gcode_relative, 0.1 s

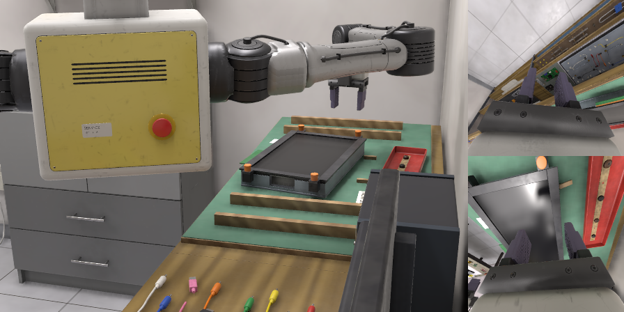R 457 -569 175, 0 0 -100, -54 -84 0, 60. L 437 -38 118, 0 0 -100, 29 -96 0, 34. Base. Camera -1180 -50 586, 94 -12 -31, -13 -99 -2

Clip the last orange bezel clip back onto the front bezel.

M2
